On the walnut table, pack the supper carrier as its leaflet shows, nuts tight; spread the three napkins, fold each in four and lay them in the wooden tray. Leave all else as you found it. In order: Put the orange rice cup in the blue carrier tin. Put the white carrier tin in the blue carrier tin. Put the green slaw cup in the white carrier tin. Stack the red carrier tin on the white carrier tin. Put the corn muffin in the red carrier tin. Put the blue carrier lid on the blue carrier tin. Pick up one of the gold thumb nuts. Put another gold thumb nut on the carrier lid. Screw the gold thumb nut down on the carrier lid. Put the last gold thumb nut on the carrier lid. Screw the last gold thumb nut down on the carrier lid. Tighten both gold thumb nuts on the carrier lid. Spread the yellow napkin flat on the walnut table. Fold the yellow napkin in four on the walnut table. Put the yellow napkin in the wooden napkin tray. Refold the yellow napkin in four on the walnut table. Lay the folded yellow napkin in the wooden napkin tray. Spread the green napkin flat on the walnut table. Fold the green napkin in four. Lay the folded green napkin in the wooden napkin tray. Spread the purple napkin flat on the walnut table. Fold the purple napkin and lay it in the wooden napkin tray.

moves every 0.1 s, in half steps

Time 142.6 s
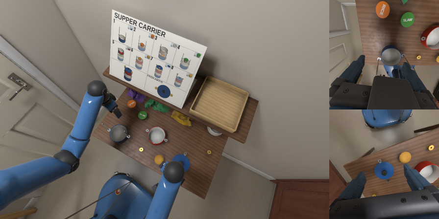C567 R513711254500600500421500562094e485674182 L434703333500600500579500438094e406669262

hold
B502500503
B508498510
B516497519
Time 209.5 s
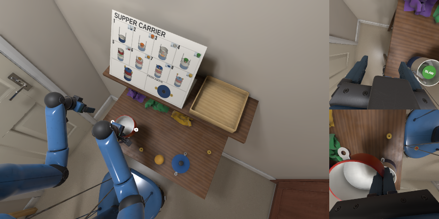C567 R447707299507599513469515406006e474680222 L393713342515595529589500454080e389684250

R414498509488498507500
R421502507487500509500
R438508506488500507500
R456514504490500507500
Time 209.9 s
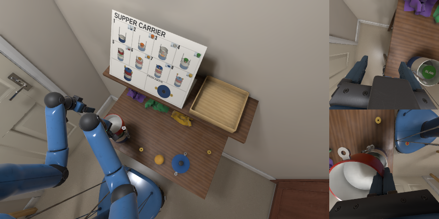C567 R431708300502600503469503405006e467675231 L393713342515595529589500454080e389684250

R478518501494500504500
R492522498496500503500
R498524499
R501526498499500502500
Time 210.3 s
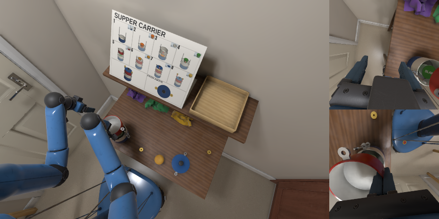C567 R429714300500600500469500405006e466675232 L393713342515595529589500454080e389684250

R501526498
R500524500
R500522500
R500518500
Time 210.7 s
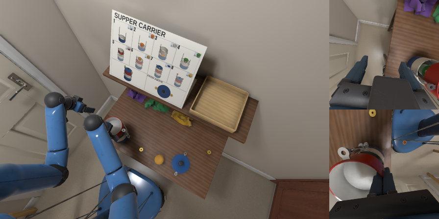C567 R429719300500600499469499405006e466675231 L393713342515595529589500454080e389684250

R500512500
R501508498
hold
hold
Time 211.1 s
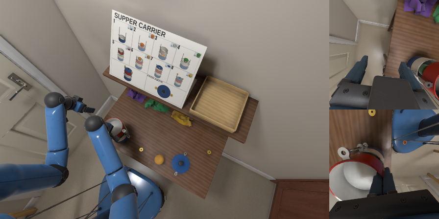C567 R429721300500600499469499405006e467676231 L393713342515595529589500454080e389684250

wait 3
R500500500
R500502500
R500502500
R500504500
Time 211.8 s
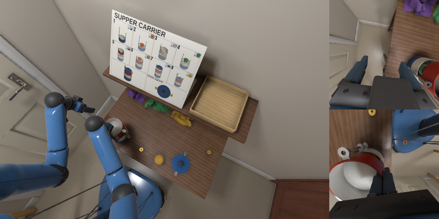C567 R429722300500600499469499405006e467676231 L393713342515595529589500454080e389684250

R500504500
R500504500
R500504500
R500504500
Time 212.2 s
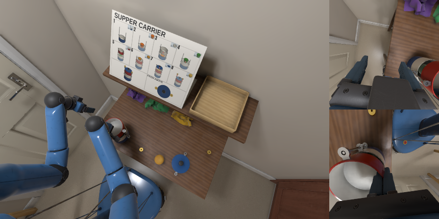C567 R429723300500600499469499405006e467676231 L393713342515595529589500454080e389684250

R500504500
R501504498
R501506498
R500506500
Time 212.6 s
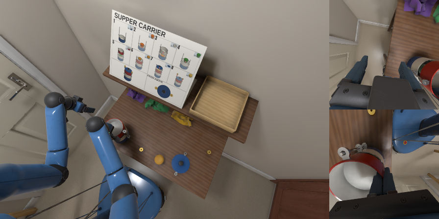C567 R429725300500600499469499405006e467676231 L393713342515595529589500454080e389684250

R500506500
R500506500
R500508500
R500508500
